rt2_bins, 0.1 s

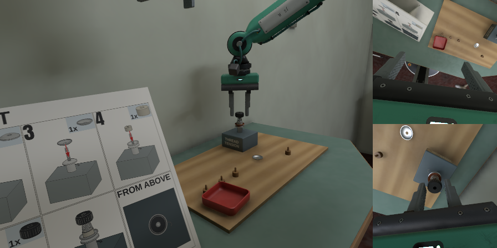R 594 -408 926, 1 0 -100, 90 44 1, 35. L 558 -57 1216, 0 0 -100, 0 -100 0, 110. Base. Camera 256 303 1126, 59 -75 -28, -80 -60 -7

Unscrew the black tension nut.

0 128 128 128 130 129 83 173 128 128 128 128 128 128 0 128 128 128
